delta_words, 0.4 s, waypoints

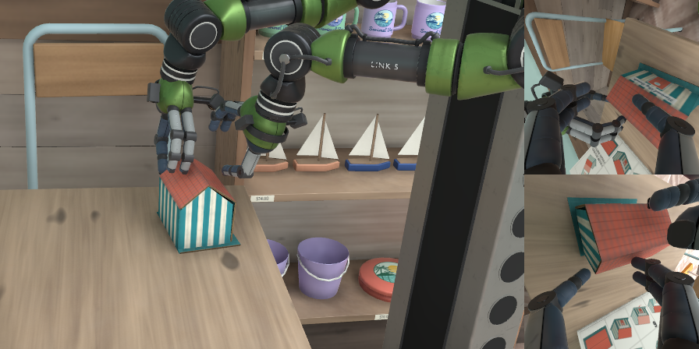R -112 525 1129, 2 88 -48, 41 -44 -80, 58, tips 0 -39 145, 12 35 147, -12 37 146. L -23 487 1130, -49 64 59, 24 75 -61, 59, tips 0 38 145, 12 -38 147, -12 -38 146. Base. Camera 1384, 3 43 90, 100 -8 0

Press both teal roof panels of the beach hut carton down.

R left 1 down 4 away 2 tipaway 0 open 1t500501500i500500499m500500500 L left 10 down 20 near 4 tipaway 0 open 1t500500500i500500500m500501500 B500500500
